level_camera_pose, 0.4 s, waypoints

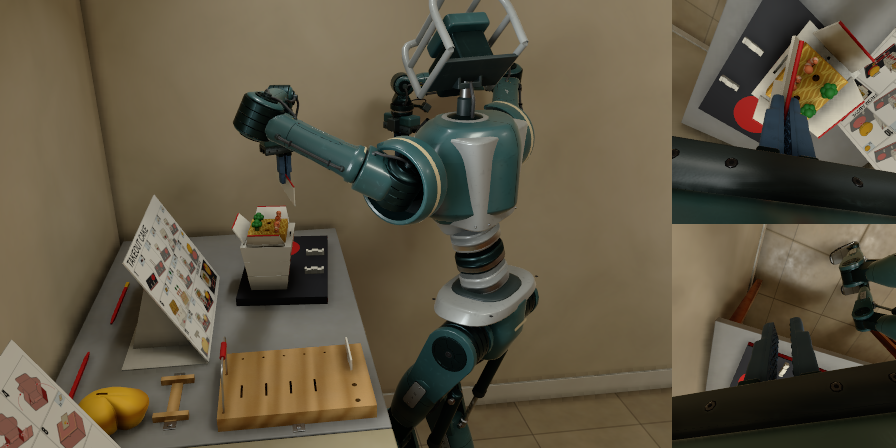R 185 546 1857, 0 100 0, 63 0 -77, 14. L -143 520 1568, 0 100 0, -90 0 -44, 3. Base. Camera 836, -1 38 92, 100 2 0
R546636714500600500563500423014 L464630642500600500410500456003 B500500500

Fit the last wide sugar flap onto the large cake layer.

R546636714501600500563499422014 L464630642501600500410501456006 B496499476
